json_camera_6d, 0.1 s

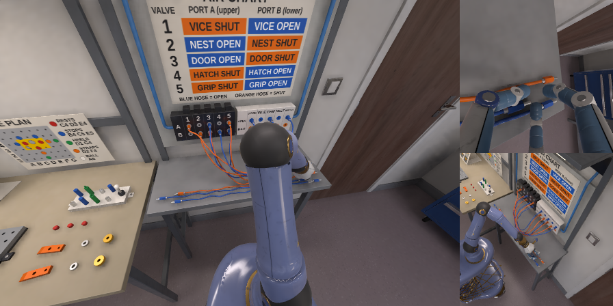R 376 97 763, 53 25 81, 83 1 -55, 22, tips 0 -19 147, 16 10 147, -16 9 147. Base. Head -10 41. Camera 617, 0 -75 -66
{"arm": {"position": [0.376, 0.097, 0.763], "rotation": [0.147, -0.969, 0.198, 0.833, 0.014, -0.553], "gripper": 0.022, "thumb": [0.000, -0.019, 0.147], "index": [0.016, 0.010, 0.147], "middle": [-0.016, 0.009, 0.147]}, "base": [0.000, 0.000, 0.000], "head": [-0.176, 0.717]}

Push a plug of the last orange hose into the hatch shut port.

{"arm": {"position": [0.381, 0.096, 0.767], "rotation": [0.147, -0.969, 0.199, 0.833, 0.013, -0.554], "gripper": 0.022, "thumb": [0.000, -0.019, 0.147], "index": [0.016, 0.010, 0.147], "middle": [-0.016, 0.009, 0.146]}, "base": [0.000, 0.000, 0.000], "head": [-0.176, 0.717]}
